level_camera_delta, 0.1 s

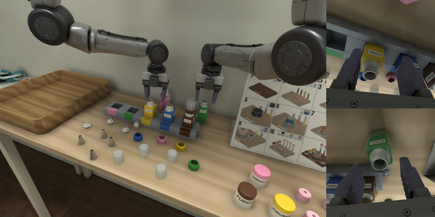R 190 306 619, 0 100 0, 98 0 -21, 56. L -12 310 624, 0 100 0, 98 0 -20, 56. Base. Camera 422, 3 51 86, 100 -6 0

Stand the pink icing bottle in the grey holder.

R500500500 L526497541500471500500 B500500500
